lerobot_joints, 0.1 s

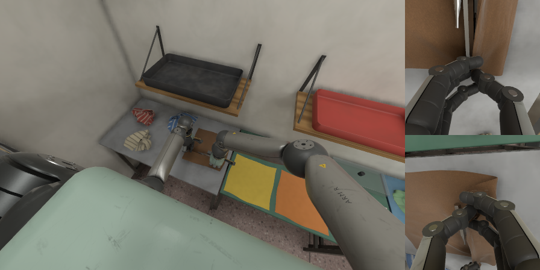R joints 68 -10 -119 59 -51 -15 -19, 500 100 42, 18 6 -98, -98 0 -18, 0, tips 0 -4 143, 23 -8 141, 0 11 150, -23 -4 143. L joints 12 2 8 77 -7 -94 -1, 512 295 43, -8 0 -100, -100 0 8, 0, tips 0 7 145, 23 5 143, 0 -9 148, -23 6 143. Torso joints 870. Base. Head 23 54. Camera 123 30 846, 53 22 -82, 39 -92 0
{"right_j1.pos": 67.7, "right_j2.pos": -9.9, "right_j3.pos": -119.4, "right_j4.pos": 58.6, "right_j5.pos": -50.6, "right_j6.pos": -15.1, "right_j7.pos": -19.2, "right_grip.pos": 0, "right_thumb_x.pos": 0.0, "right_thumb_y.pos": -3.6, "right_thumb_z.pos": 142.7, "right_index_x.pos": 23.0, "right_index_y.pos": -8.0, "right_index_z.pos": 141.3, "right_middle_x.pos": 0.0, "right_middle_y.pos": 11.0, "right_middle_z.pos": 149.8, "right_ring_x.pos": -23.0, "right_ring_y.pos": -4.2, "right_ring_z.pos": 143.1, "left_j1.pos": 11.9, "left_j2.pos": 2.0, "left_j3.pos": 8.0, "left_j4.pos": 77.4, "left_j5.pos": -7.3, "left_j6.pos": -93.9, "left_j7.pos": -0.8, "left_grip.pos": 0, "left_thumb_x.pos": 0.0, "left_thumb_y.pos": 7.2, "left_thumb_z.pos": 144.7, "left_index_x.pos": 23.0, "left_index_y.pos": 5.3, "left_index_z.pos": 142.9, "left_middle_x.pos": 0.0, "left_middle_y.pos": -9.1, "left_middle_z.pos": 148.1, "left_ring_x.pos": -23.0, "left_ring_y.pos": 6.2, "left_ring_z.pos": 142.6, "t1.pos": 869.8, "forward.pos": 0.0, "left.pos": 0.0, "turn_left.pos": 0.0, "pan.pos": 22.8, "tilt.pos": 54.4}

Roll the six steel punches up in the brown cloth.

{"right_j1.pos": 67.1, "right_j2.pos": -10.5, "right_j3.pos": -119.8, "right_j4.pos": 56.2, "right_j5.pos": -49.9, "right_j6.pos": -14.1, "right_j7.pos": -20.5, "right_grip.pos": 0, "right_thumb_x.pos": 0.0, "right_thumb_y.pos": 12.6, "right_thumb_z.pos": 132.2, "right_index_x.pos": 23.0, "right_index_y.pos": -7.9, "right_index_z.pos": 140.8, "right_middle_x.pos": 0.0, "right_middle_y.pos": -11.5, "right_middle_z.pos": 140.3, "right_ring_x.pos": -23.0, "right_ring_y.pos": -7.5, "right_ring_z.pos": 140.9, "left_j1.pos": 13.1, "left_j2.pos": 2.3, "left_j3.pos": 7.7, "left_j4.pos": 75.0, "left_j5.pos": -7.2, "left_j6.pos": -92.6, "left_j7.pos": -0.7, "left_grip.pos": 0, "left_thumb_x.pos": 0.0, "left_thumb_y.pos": -8.1, "left_thumb_z.pos": 136.3, "left_index_x.pos": 23.0, "left_index_y.pos": 5.1, "left_index_z.pos": 142.5, "left_middle_x.pos": 0.0, "left_middle_y.pos": 4.9, "left_middle_z.pos": 142.6, "left_ring_x.pos": -23.0, "left_ring_y.pos": 6.9, "left_ring_z.pos": 142.6, "t1.pos": 869.8, "forward.pos": 0.0, "left.pos": 0.0, "turn_left.pos": 0.0, "pan.pos": 22.6, "tilt.pos": 54.3}
